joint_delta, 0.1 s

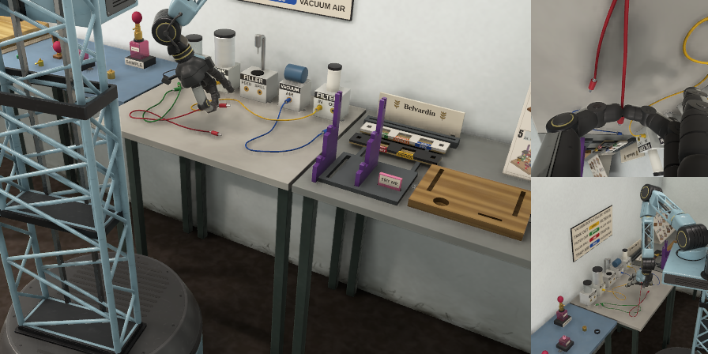R joints 51 74 21 141 29 -66 -79, 383 -233 73, 21 -42 -88, 97 19 14, 0, tips 0 -8 158, 30 107 171, 0 14 160, -30 94 177. Torso joints 728. Camera -1152 -865 830, 82 25 -52, 31 -95 3

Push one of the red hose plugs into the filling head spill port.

R461496458490414466447500t500508495i500501500m500487493r500500500
